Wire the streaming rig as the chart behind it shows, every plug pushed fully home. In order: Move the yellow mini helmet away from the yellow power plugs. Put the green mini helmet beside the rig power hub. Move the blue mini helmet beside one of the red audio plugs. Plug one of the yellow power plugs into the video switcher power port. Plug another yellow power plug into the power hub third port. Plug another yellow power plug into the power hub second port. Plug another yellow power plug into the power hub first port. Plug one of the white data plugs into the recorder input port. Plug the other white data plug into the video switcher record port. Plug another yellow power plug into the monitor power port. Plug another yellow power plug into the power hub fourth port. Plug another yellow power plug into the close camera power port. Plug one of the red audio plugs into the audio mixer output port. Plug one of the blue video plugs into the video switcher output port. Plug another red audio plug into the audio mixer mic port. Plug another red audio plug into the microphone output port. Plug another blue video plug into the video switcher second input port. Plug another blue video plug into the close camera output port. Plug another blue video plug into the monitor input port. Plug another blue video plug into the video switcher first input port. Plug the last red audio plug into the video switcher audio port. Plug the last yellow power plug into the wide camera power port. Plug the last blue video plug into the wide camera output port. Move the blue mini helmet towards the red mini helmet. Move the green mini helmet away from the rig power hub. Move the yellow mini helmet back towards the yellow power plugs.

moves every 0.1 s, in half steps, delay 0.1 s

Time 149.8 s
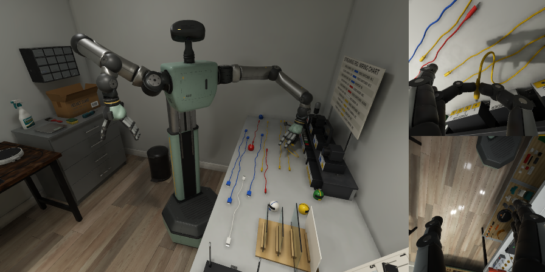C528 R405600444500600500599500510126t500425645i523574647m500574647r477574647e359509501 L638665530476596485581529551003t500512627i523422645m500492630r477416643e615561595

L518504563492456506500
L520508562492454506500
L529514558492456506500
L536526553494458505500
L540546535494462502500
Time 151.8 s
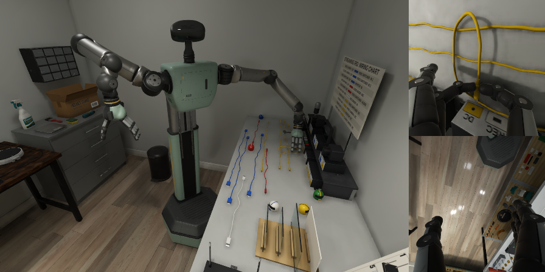C528 R405600444500600500599500510126t500425645i523574647m500574647r477574647e359509500 L657688549486591460531542585003t500512627i523422645m500492630r477416643e613569602

hold
Li500487493r500491494
Li500478486
Li500479486
Li500485488r500492494
Li500492493r500492494
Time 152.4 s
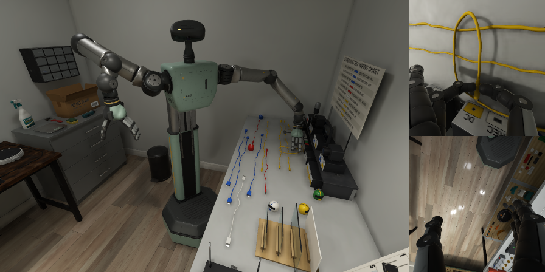C528 R405600444500600500599500510126t500425645i523574647m500574647r477574647e359509500 L657688548486591460531542585003t500512627i523402633m500492630r477410639e613569602

Lr500492494
Lr500492493
Lr500492493
hold
hold
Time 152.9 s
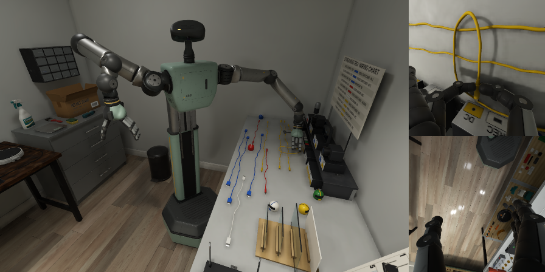C528 R405600444500600500599500510126t500425645i523574647m500574647r477574647e359509500 L657688548486591460531542585003t500512627i523397628m500492630r477402633e613569602

L505496494500498500500
L512496489
L516498488499498498500
L518498494
L514498495
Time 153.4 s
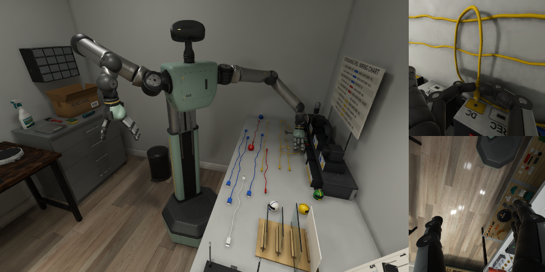C528 R405600443500600500599500510126t500425645i523574647m500574647r477574647e359509500 L660688546487591460530542586003t500512627i523397628m500492630r477400631e613570600

L508498497
L507498500
L504498499
L504498499
L506496498
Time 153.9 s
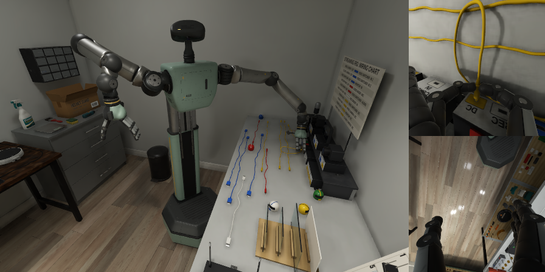C528 R405600444500600500599500510126t500425645i523574647m500574647r477574647e359509500 L663688545487591460530542586003t500512627i523397628m500492630r477400631e614572597

L506498498
L509496499
L512496496
L515496494
L517496493
